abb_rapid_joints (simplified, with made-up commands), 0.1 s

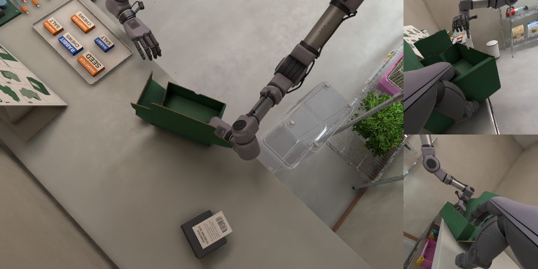R joints 18 27 85 104 -82 -74, 516 -209 934, 15 66 -73, 17 71 68, 67, tips 15 6 124, 24 88 126, 5 88 125, -14 88 122, -37 88 109. L joints 41 3 60 50 -105 -67, 554 160 870, -26 -15 -95, -15 98 -12, 3, tips 17 -38 123, 21 -58 125, 5 -55 124, -11 -52 120, -30 -59 109. Torso joints 477. Base. Camera 975 252 1961, -31 -10 -95, -64 76 13
T_ROB_R: MoveAbsJ [18.1,26.7,85.3,103.6,-82.3,-73.9], v10, fine, tool0;
T_ROB_R: g_MoveTo 67.2;
T_ROB_R: Set_thumb [15.2,5.6,124.0];
T_ROB_R: Set_index [24.2,87.7,125.5];
T_ROB_R: Set_middle [5.0,87.9,124.9];
T_ROB_R: Set_ring [-14.5,88.3,122.0];
T_ROB_R: Set_little [-36.7,88.4,109.2];
T_ROB_L: MoveAbsJ [40.7,3.1,59.7,49.7,-105.3,-67.3], v10, fine, tool0;
T_ROB_L: g_MoveTo 3.1;
T_ROB_L: Set_thumb [16.9,-38.2,123.0];
T_ROB_L: Set_index [21.4,-57.8,125.3];
T_ROB_L: Set_middle [5.0,-54.9,123.9];
T_ROB_L: Set_ring [-11.2,-52.1,119.9];
T_ROB_L: Set_little [-30.5,-58.5,108.9];
Set_torso [477.0];
Set_base [0.0,0.0,0.0];

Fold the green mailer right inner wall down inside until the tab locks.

T_ROB_R: MoveAbsJ [18.2,26.8,85.2,103.7,-82.4,-74.0], v10, fine, tool0;
T_ROB_R: g_MoveTo 67.5;
T_ROB_R: Set_thumb [15.3,5.5,124.0];
T_ROB_R: Set_index [24.7,88.1,125.5];
T_ROB_R: Set_middle [5.0,88.0,124.9];
T_ROB_R: Set_ring [-14.9,88.4,122.0];
T_ROB_R: Set_little [-36.5,87.7,109.3];
T_ROB_L: MoveAbsJ [44.6,2.2,51.7,48.3,-107.1,-73.7], v400, fine, tool0;
T_ROB_L: g_MoveTo 0.0;
T_ROB_L: Set_thumb [19.5,-67.5,108.2];
T_ROB_L: Set_index [20.4,-39.6,117.3];
T_ROB_L: Set_middle [5.0,-48.1,120.5];
T_ROB_L: Set_ring [-11.6,-52.6,119.8];
T_ROB_L: Set_little [-31.4,-58.2,108.9];
